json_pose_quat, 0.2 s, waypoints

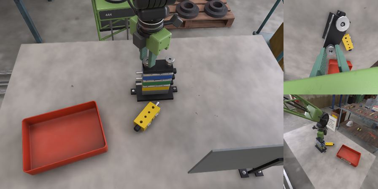R 806 8 166, 0 0 -100, 88 48 0, 26. Base. Camera 1205 -109 638, -52 13 -85, 21 98 3
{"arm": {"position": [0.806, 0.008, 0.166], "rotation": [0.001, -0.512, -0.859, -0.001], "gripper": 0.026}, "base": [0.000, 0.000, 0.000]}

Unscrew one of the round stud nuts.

{"arm": {"rotation": [0.001, -0.351, -0.936, 0.000], "gripper": 0.018}}
